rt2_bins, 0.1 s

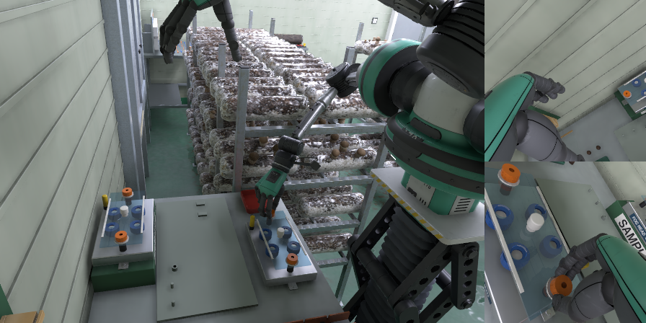R 293 -257 80, -1 1 -100, 78 63 0, 20, tips 12 28 124, 24 63 125, 7 64 125, -10 41 57, -21 40 52. L 534 -52 605, 0 0 -100, -100 0 0, 96, tips 15 12 123, 21 -106 124, 4 -106 125, -13 -107 122, -28 -104 102. Base. Camera 603 526 720, -22 -85 -48, -97 22 6

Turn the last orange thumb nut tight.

0 128 127 128 128 128 91 241 129 128 128 128 128 128 128 128 128 128 128 128 128 129 127 128 128 128 128 128 128 0 128 128 128 128 128 128 128 128 128 128 128 128 128 128 128 128 128 128
